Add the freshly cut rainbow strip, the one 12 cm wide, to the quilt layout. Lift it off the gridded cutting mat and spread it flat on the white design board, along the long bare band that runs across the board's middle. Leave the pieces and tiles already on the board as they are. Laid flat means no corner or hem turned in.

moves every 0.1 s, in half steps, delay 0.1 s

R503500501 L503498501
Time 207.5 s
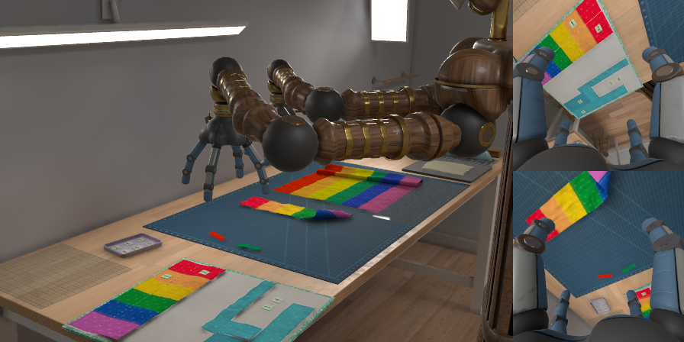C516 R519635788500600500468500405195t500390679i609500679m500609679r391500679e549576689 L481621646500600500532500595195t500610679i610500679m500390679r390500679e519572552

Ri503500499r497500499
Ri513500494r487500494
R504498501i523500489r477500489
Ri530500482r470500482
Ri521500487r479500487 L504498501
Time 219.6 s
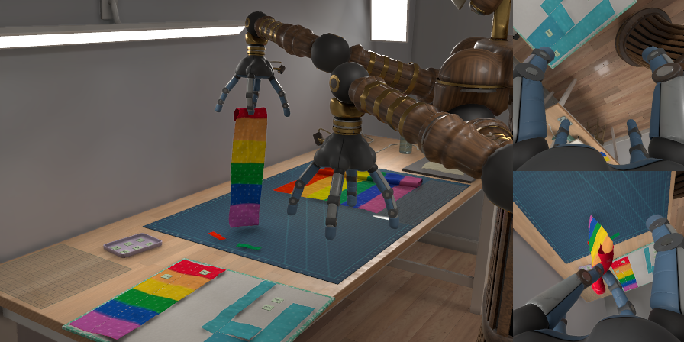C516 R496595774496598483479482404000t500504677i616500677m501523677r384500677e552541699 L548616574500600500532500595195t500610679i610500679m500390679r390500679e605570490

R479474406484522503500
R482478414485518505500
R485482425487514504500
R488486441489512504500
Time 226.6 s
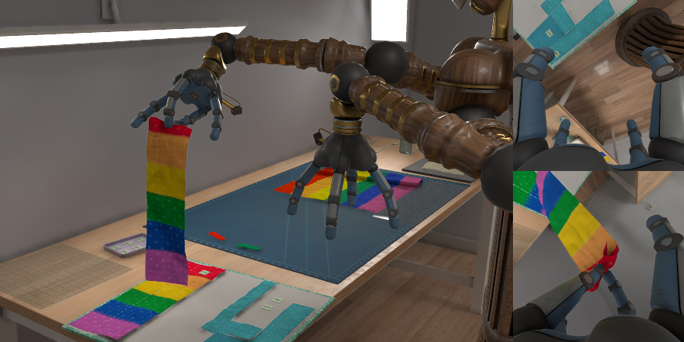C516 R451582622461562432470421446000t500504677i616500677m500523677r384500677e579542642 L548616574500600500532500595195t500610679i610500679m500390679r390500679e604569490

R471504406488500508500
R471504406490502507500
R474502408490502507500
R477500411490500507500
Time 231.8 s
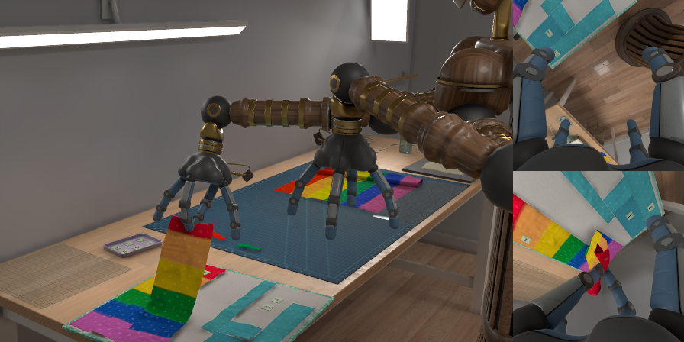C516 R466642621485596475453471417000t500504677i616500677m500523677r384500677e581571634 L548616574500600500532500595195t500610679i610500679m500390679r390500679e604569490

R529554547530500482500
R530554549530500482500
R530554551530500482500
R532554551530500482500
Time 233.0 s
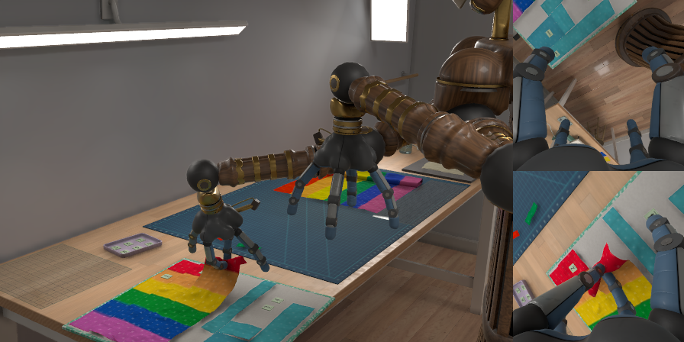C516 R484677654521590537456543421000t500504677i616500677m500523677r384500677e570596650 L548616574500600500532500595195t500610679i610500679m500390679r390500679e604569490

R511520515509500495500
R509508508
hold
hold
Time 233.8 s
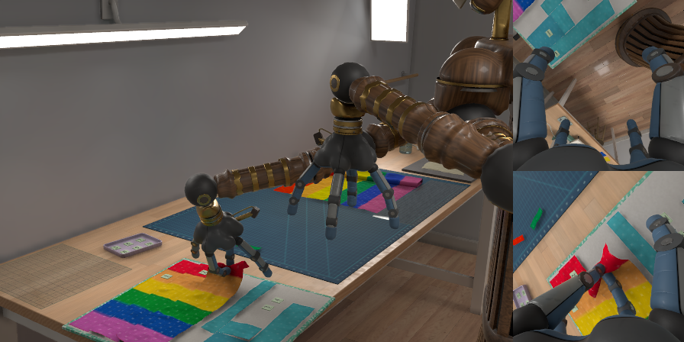C516 R485681657525587543458550424000t500504677i616500677m500523677r384500677e566599657 L548616574500600500532500595195t500610679i610500679m500390679r390500679e604569490

R510496505
hold
hold
hold
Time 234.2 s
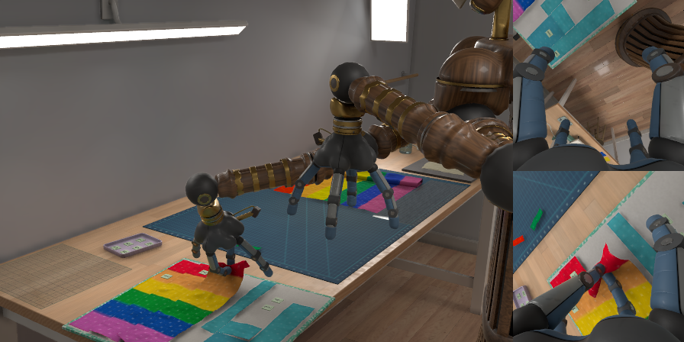C516 R486681657525587543458550424000t500504677i616500677m500523677r384500677e568599655 L548616574500600500532500595195t500610679i610500679m500390679r390500679e604569490

hold
hold
R500486494499500502500
R495474485495500504500
R491464478489500505500
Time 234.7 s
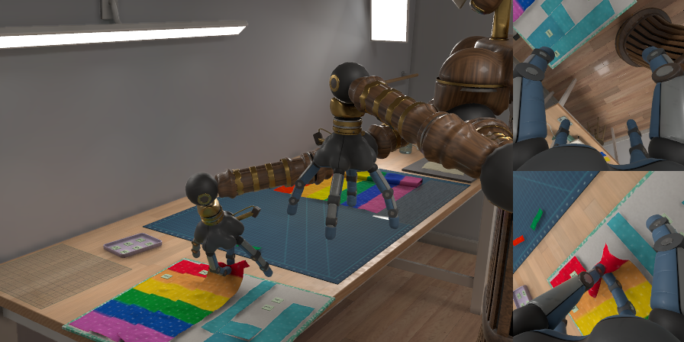C516 R485680656524587543457549424000t500504677i616500677m500523677r384500677e567599655 L548616574500600500532500595195t500610679i610500679m500390679r390500679e604569490

R489458470486500509500
R488454466483500512500
R484454463477500513500
R484454461473500515500
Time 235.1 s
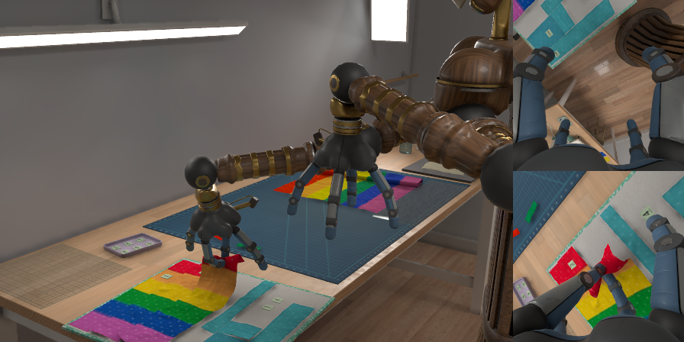C516 R481672649519592534455538420000t500504677i616500677m500523677r384500677e570593650 L548616574500600500532500595195t500610679i610500679m500390679r390500679e604569490

R482456462472498517500
R484460461472498517500
R484458463472500517500
R484456463470500518500
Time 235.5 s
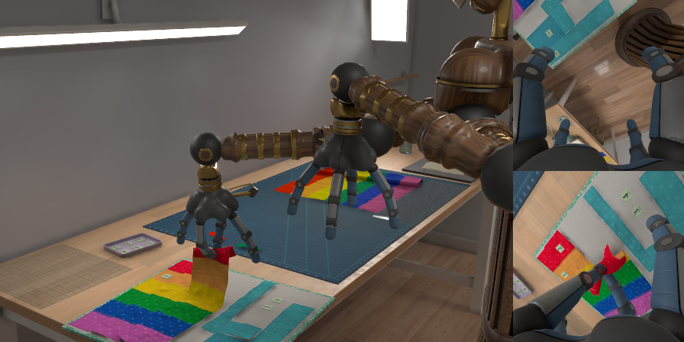C516 R476663639507599513452515414000t500504677i616500677m500523677r384500677e576585641 L548616574500600500532500595195t500610679i610500679m500390679r390500679e604569490

R483452459470498518500
R483450457471498515500
R481448458471500515500
R481446458470500518500
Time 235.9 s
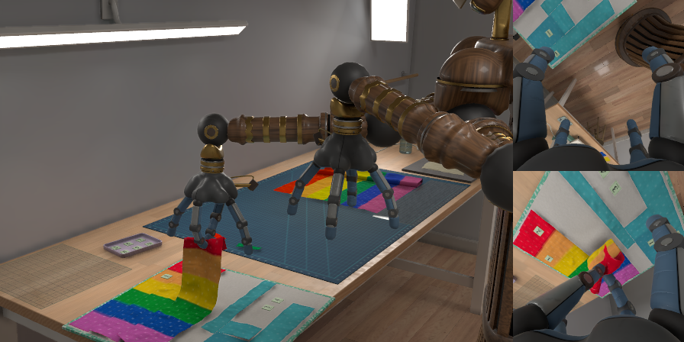C516 R472653629495599491452489413000t500504677i616500677m500523677r384500677e580577635 L548616574500600500532500595195t500610679i610500679m500390679r390500679e604569490

R481444458470498518500
R482442455469498516500
R480440454469500516500e502478499
R479440452472500517500e504478499
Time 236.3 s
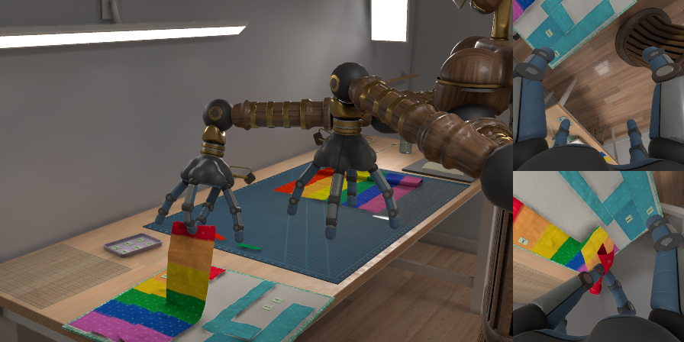C516 R466641618483593468456464418000t500504677i616500677m500523677r384500677e582568633 L548616574500600500532500595195t500610679i610500679m500390679r390500679e604569490

R478442450472498517500e499476502
R477438446469498516500
R477440444469500516500
R476440443467500516500
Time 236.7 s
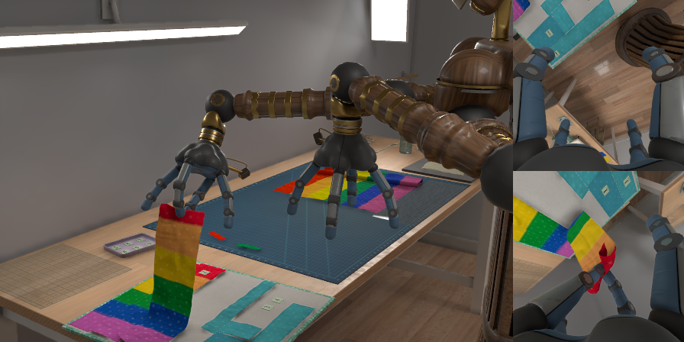C516 R460627606473581448462442428000t500504677i616500677m500523676r384500677e583562633 L548615574500600500532500595195t500610679i610500679m500390679r390500679e604569490

R477440440469498516500
R474438437471498515500
R474438435473498515500
R475442441477500513500
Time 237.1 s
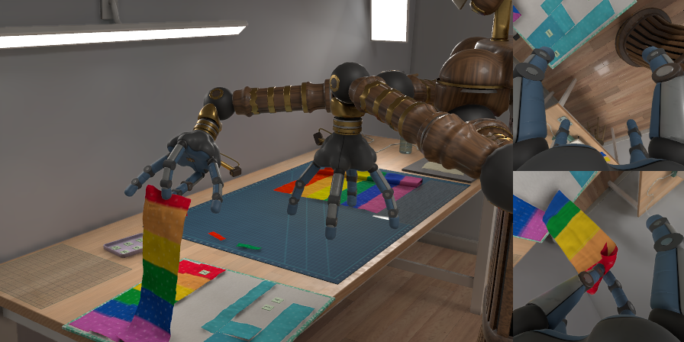C516 R453614591465564432471423443000t500504677i616500677m500523676r384500677e582558635 L548616574500600500532500595195t500610679i610500679m500390679r390500679e604569490

R479446444480500510500
R481450451486500509500
R481456460489500505500
R486462469
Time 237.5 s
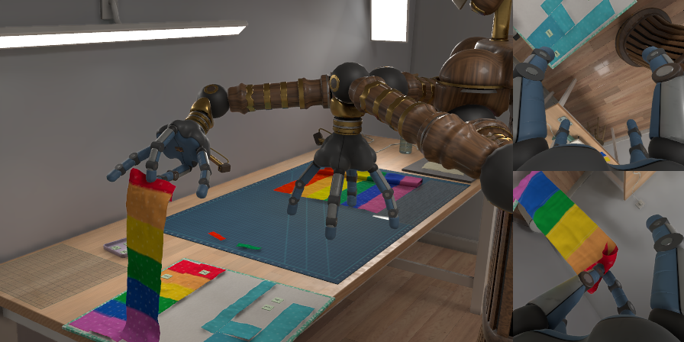C516 R447601578461551423477414454000t500504677i616500677m500523676r384500677e579556638 L548616574500600500532500595195t500610679i610500679m500390679r390500679e604569490

R490468476
R495474483
R499482490
R501490498
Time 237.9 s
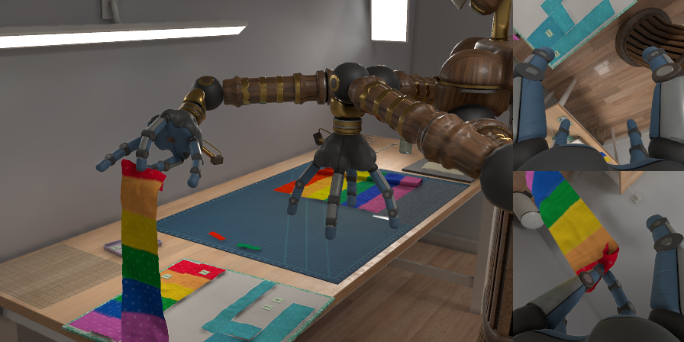C516 R444595571461549422478413456000t500504677i616500677m500523676r384500677e575556642 L548616574500600500532500595195t500610679i610500679m500390679r390500679e604569490

hold
hold
hold
hold
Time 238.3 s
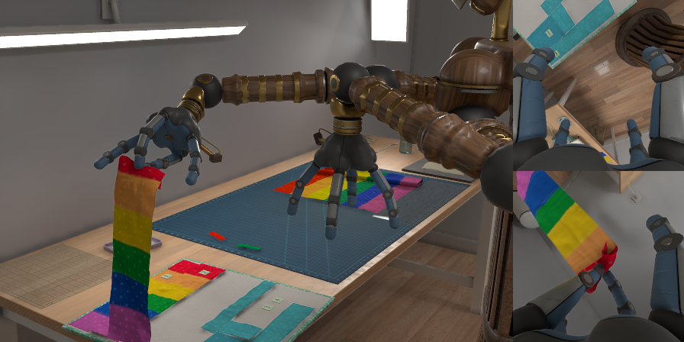C516 R443594571461549422478413457000t500504677i616500677m500523676r384500677e575556643 L548616574500600500532500595195t500610679i610500679m500390679r390500679e604569490

hold
R502498501
hold
hold
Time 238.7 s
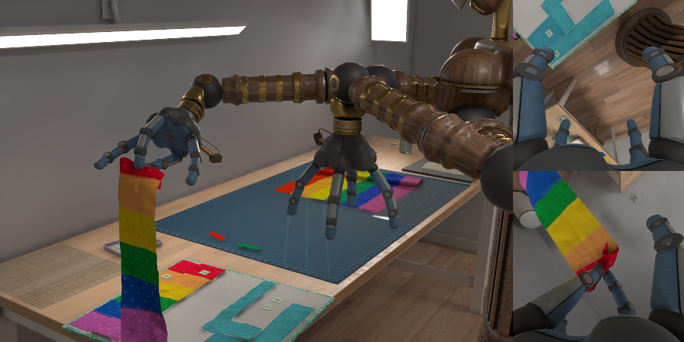C516 R443594571461549422478413457000t500504677i616500677m500523676r384500677e575556643 L548616574500600500532500595195t500610679i610500679m500390679r390500679e604569490

hold
hold
hold
hold
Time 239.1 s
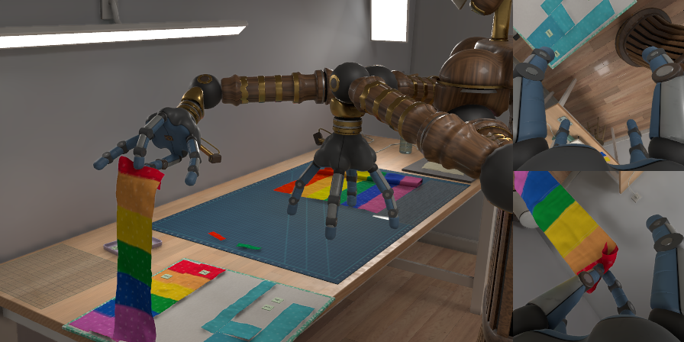C516 R443594571461549422478413457000t500504677i616500677m500523676r384500677e574556643 L548616574500600500532500595195t500610679i610500679m500390679r390500679e604569490

hold
hold
hold
hold
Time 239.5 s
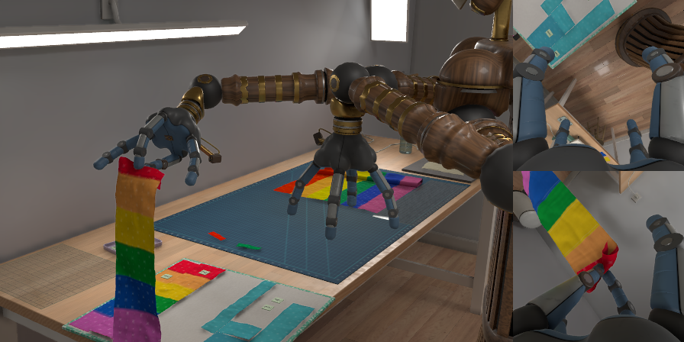C516 R443594571461549422478413457000t500504677i616500677m500523676r384500677e574556643 L548616574500600500532500595195t500610679i610500679m500390679r390500679e604569490

hold
hold
hold
hold
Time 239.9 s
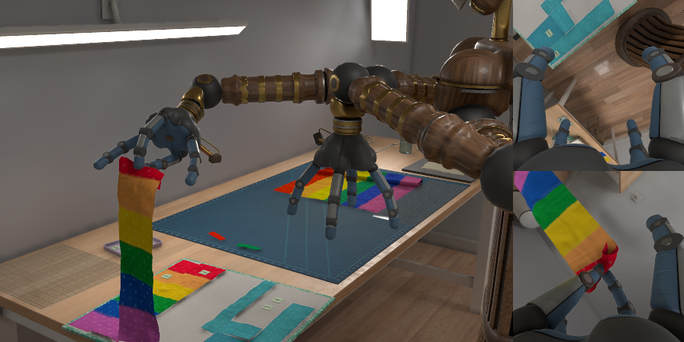C516 R443594571461549422478413457000t500504677i616500677m500523676r384500677e574556643 L548616574500600500532500595195t500610679i610500679m500390679r390500679e604569490

hold
hold
hold
hold
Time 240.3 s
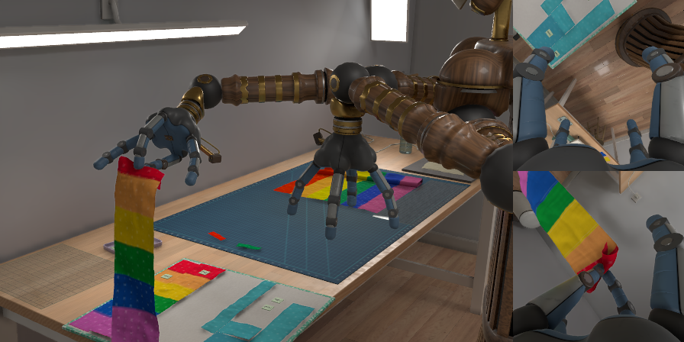C516 R443594571461549422478413457000t500504677i616500677m500523676r384500677e574556643 L548616574500600500532500595195t500610679i610500679m500390679r390500679e604569490

hold
hold
hold
hold
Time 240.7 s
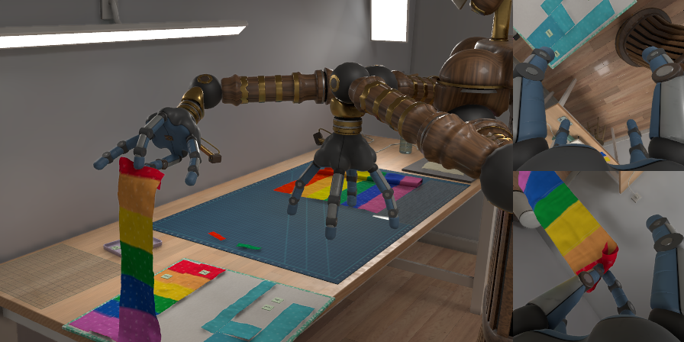C516 R443594571461549422478413457000t500504677i616500677m500523676r384500677e574556643 L548616574500600500532500595195t500610679i610500679m500390679r390500679e604569490

hold
hold
hold
hold
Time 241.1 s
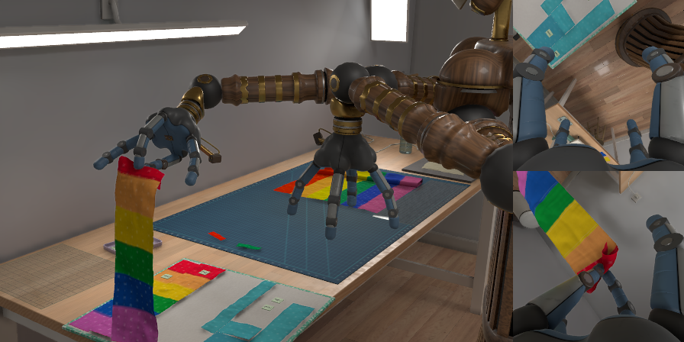C516 R443594571461549422478413457000t500504677i616500677m500523676r384500677e574556643 L548616574500600500532500595195t500610679i610500679m500390679r390500679e604569490

hold
hold
hold
hold
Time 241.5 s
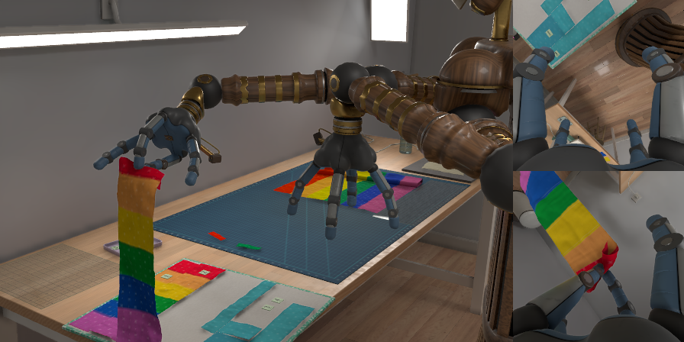C516 R443594571461549422478413457000t500504677i616500677m500523676r384500677e574556643 L548616574500600500532500595195t500610679i610500679m500390679r390500679e604569490

hold
hold
hold
hold
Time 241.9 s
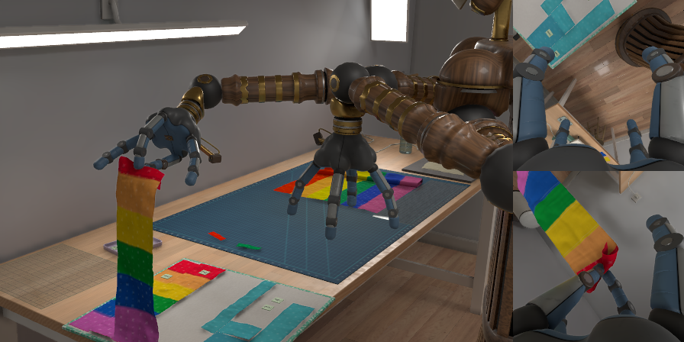C516 R443594571461549422478413457000t500504677i616500677m500523676r384500677e574556643 L548616574500600500532500595195t500610679i610500679m500390679r390500679e604569490

hold
hold
hold
hold
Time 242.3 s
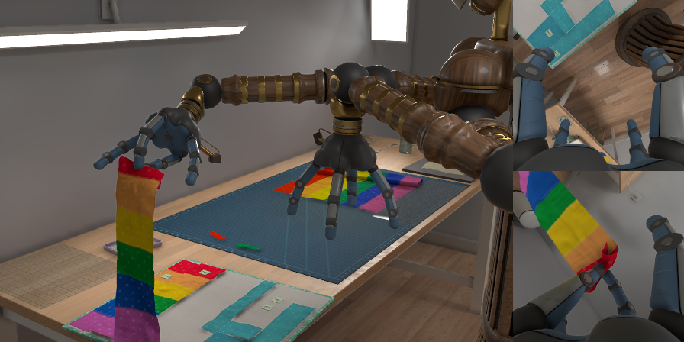C516 R443594571461549422478413457000t500504677i616500677m500523676r384500677e574556643 L548616574500600500532500595195t500610679i610500679m500390679r390500679e604569490

hold
hold
hold
hold
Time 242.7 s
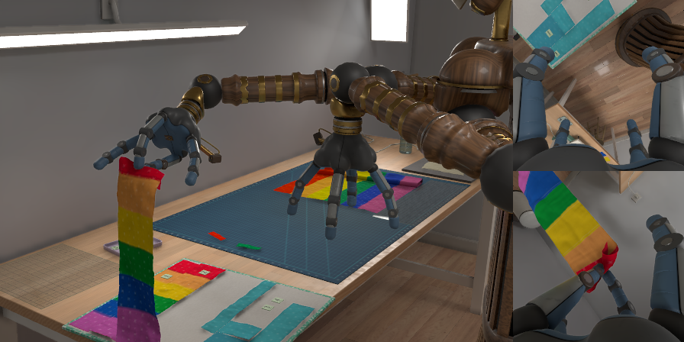C516 R443594571461549422478413457000t500504677i616500677m500523676r384500677e574556643 L548616574500600500532500595195t500610679i610500679m500390679r390500679e604569490

hold
hold
hold
hold
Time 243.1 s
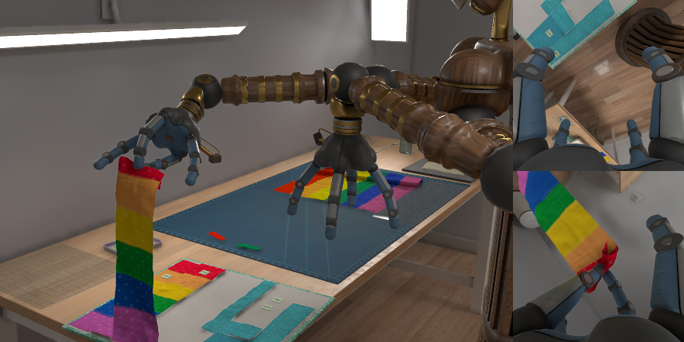C516 R443594571461549422478413457000t500504677i616500677m500523676r384500677e574556643 L548616574500600500532500595195t500610679i610500679m500390679r390500679e604569490

hold
hold
hold
hold
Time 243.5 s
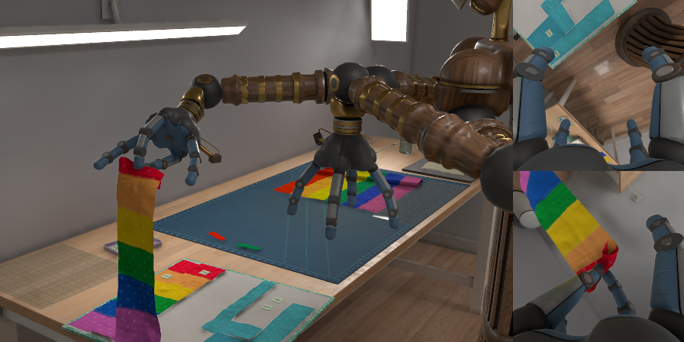C516 R443594571461549422478413457000t500504677i616500677m500523676r384500677e574556643 L548616574500600500532500595195t500610679i610500679m500390679r390500679e604569490

hold
hold
hold
hold
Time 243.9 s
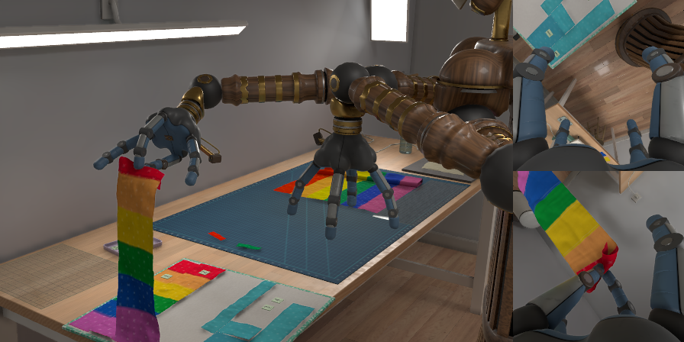C516 R443594571461549422478413457000t500504677i616500677m500523676r384500677e574556643 L548616574500600500532500595195t500610679i610500679m500390679r390500679e604569490

hold
hold
hold
hold
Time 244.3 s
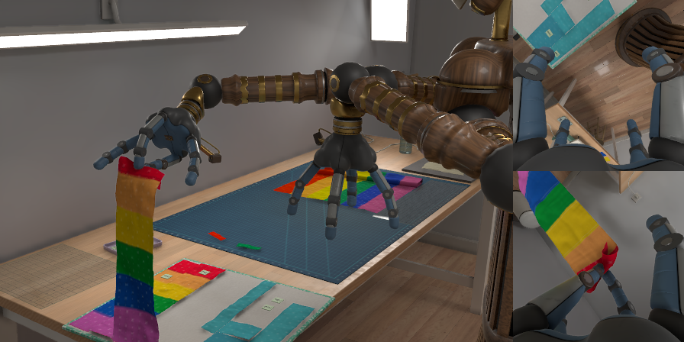C516 R443594571461549422478413457000t500504677i616500677m500523676r384500677e574556643 L548616574500600500532500595195t500610679i610500679m500390679r390500679e604569490

hold
hold
hold
hold
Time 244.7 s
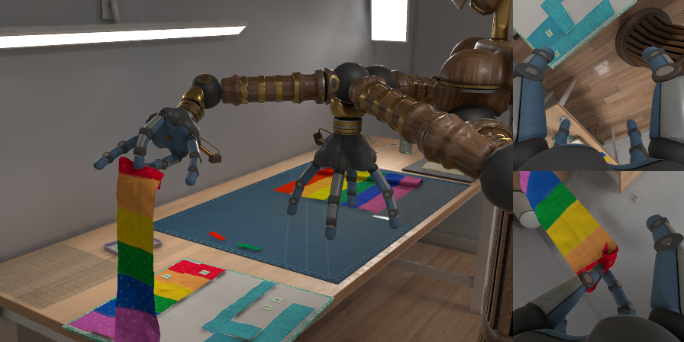C516 R443594571461549422478413457000t500504677i616500677m500523676r384500677e574556643 L548616574500600500532500595195t500610679i610500679m500390679r390500679e604569490

hold
hold
hold
hold
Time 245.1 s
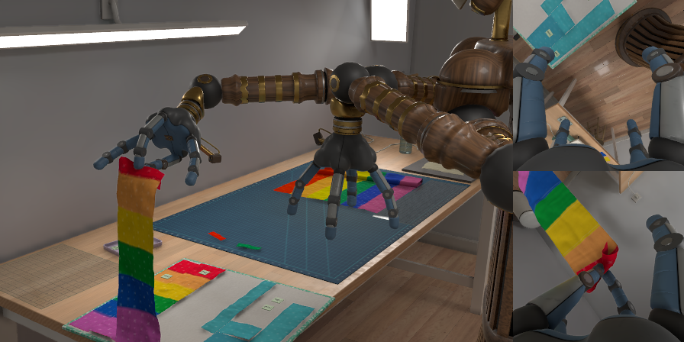C516 R443594571461549422478413457000t500504677i616500677m500523676r384500677e574556643 L548616574500600500532500595195t500610679i610500679m500390679r390500679e604569490

hold
hold
hold
hold
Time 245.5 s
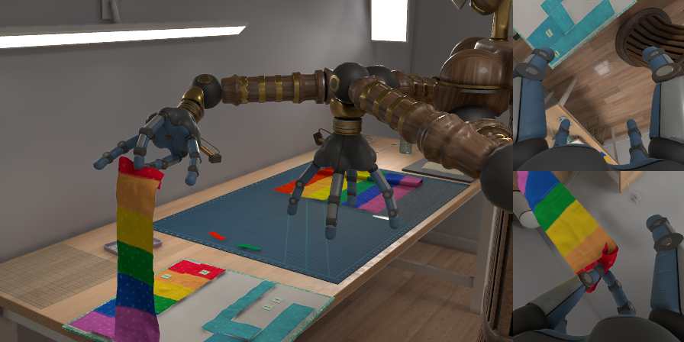C516 R443594571461549422478413457000t500504677i616500677m500523676r384500677e574556643 L548616574500600500532500595195t500610679i610500679m500390679r390500679e604569490

hold
hold
R510506514
R516516526501502502500
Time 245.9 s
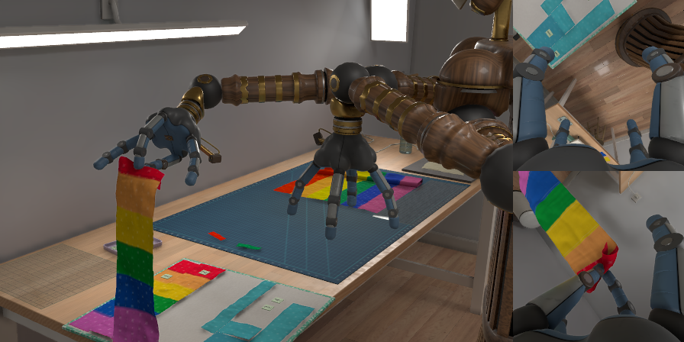C516 R443594571461549422478413457000t500504677i616500677m500523676r384500677e574556643 L548616574500600500532500595195t500610679i610500679m500390679r390500679e604569490

R521526535
R523532539502500499500
R525540547507500496500e509518487
R529546552513500494500e508520485
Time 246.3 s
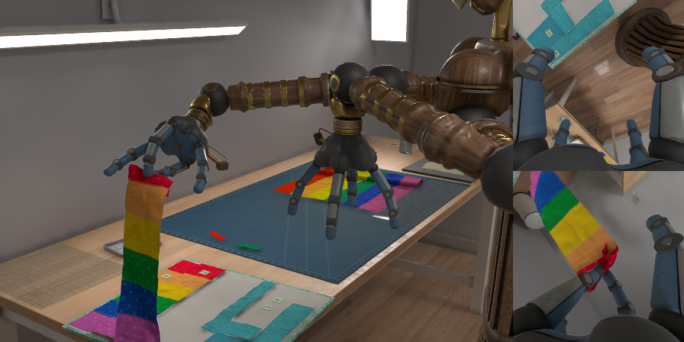C516 R447601579460550423478413456000t500504677i616500677m500523676r384500677e579555638 L548616574500600500532500595195t500610679i610500679m500390679r390500679e604569490

R530552556516500491500e508510491
R533554559522500489500e504512493
R534554563527500485500
R533552561531500484500
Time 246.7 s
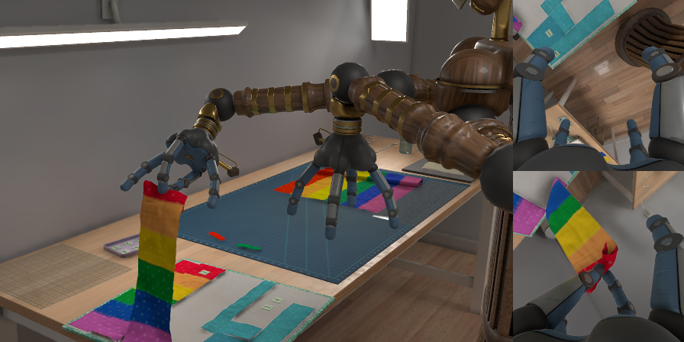C516 R453613591464562431472422444000t500504677i616500677m500523676r384500677e583557634 L548616574500600500532500595195t500610679i610500679m500390679r390500679e604569490

R531552560531500484500
R530552558531500484500
R530550556533500484500
R529554554532500482500
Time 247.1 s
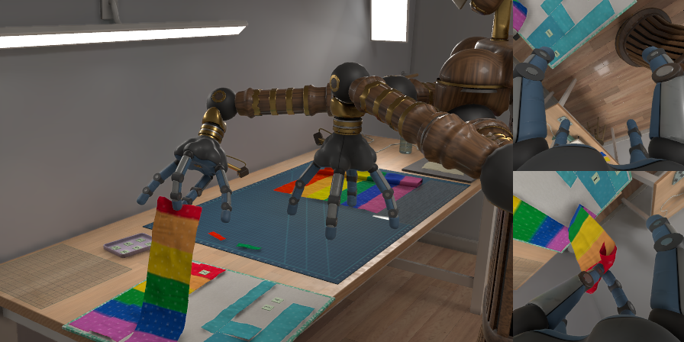C516 R460626605472580447464440429000t500504677i616500677m500523676r384500677e584561633 L548616574500600500532500595195t500610679i610500679m500390679r390500679e604569490

R529554552533500484500
R528554550533498484500
R527552548531498484500
R525552549531500484500
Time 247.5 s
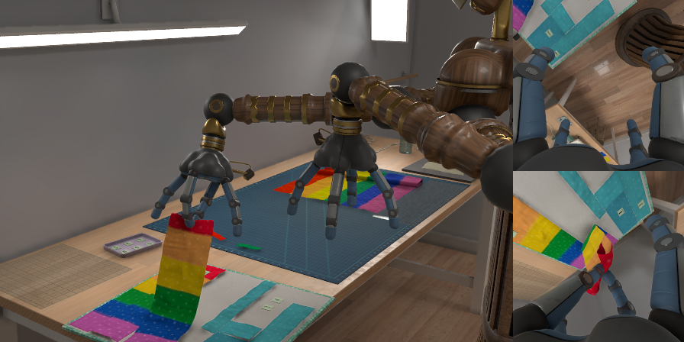C516 R466639617483593467458463417000t500504677i616500677m500523676r384500677e583567633 L548616574500600500532500595195t500610679i610500679m500390679r390500679e604569490

R525552549531500484500
R525552549531500484500
R527552548531500484500
R527552548531500484500
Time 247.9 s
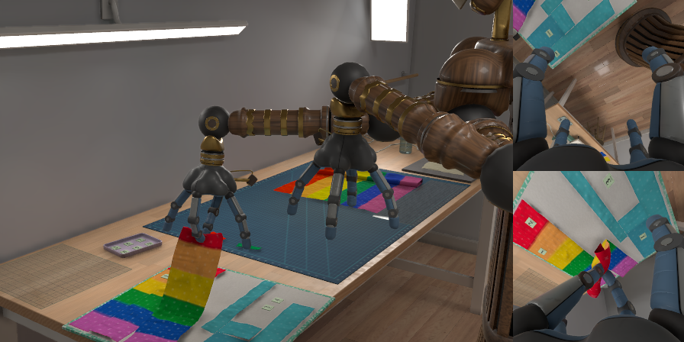C516 R471651628495599490455489411000t500504677i616500677m500523676r384500677e580574635 L548616574500600500532500595195t500610679i610500679m500390679r390500679e604569490

R527552548531500484500
R528550550531500484500
R529548552529502485500
R529546554529502485500
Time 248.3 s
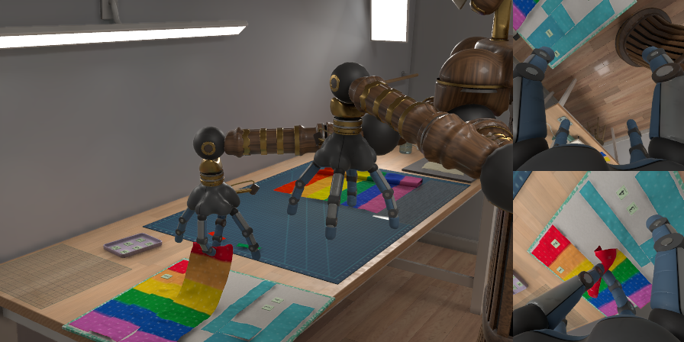C516 R477663639507599513455515412000t500504677i616500677m500523676r384500677e577584639 L548616574500600500532500595195t500610679i610500679m500390679r390500679e604569490

R529548554531502484500
R530552551529504485500
R527552548525504486500
R523552541522502489500
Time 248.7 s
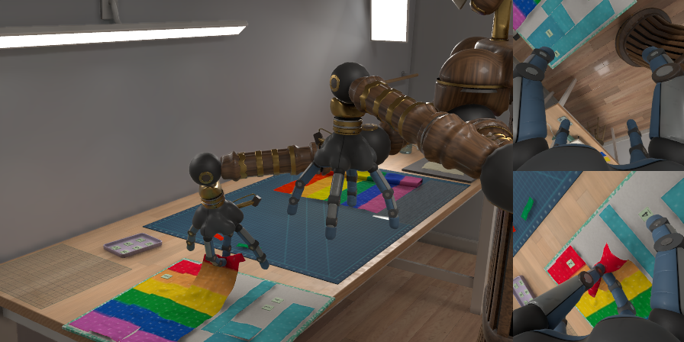C516 R483674652519592535456539419000t500504677i616500677m500523676r384500677e573593645 L548616574500600500532500595195t500610679i610500679m500390679r390500679e604569490

R520550531514502491500
R517544522509502495500
R511534515
R509528510
